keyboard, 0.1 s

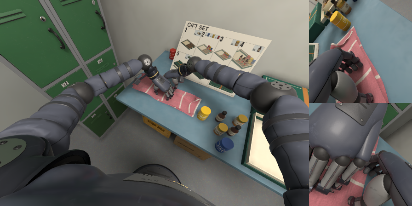R 93 533 504, 0 100 0, -85 0 52, 60, tips 15 9 124, 21 84 125, 4 84 125, -12 85 122, -27 87 109. L 46 532 426, 6 99 9, -85 1 53, 60, tips 15 -9 125, 21 -84 125, 4 -84 125, -12 -84 122, -27 -87 109. Base. Head 14 55. Camera 548, 0 82 57, 100 0 0

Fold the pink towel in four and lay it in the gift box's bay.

R> x9 thumb 0 3 0 index 0 -3 0 middle 0 -3 0 ring 0 -3 0 little 0 -3 0 L> x7 thumb 0 -2 0 index 0 3 0 middle 0 2 0 ring 0 3 0 little 0 2 0
